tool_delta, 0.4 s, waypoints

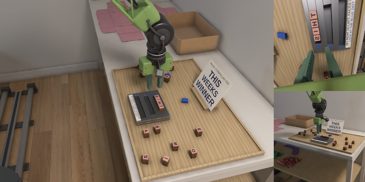R 63 592 706, 0 100 0, -94 0 -33, 30. Camera 651, 0 65 76, 100 1 0

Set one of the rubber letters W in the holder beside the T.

R364492508500500451499
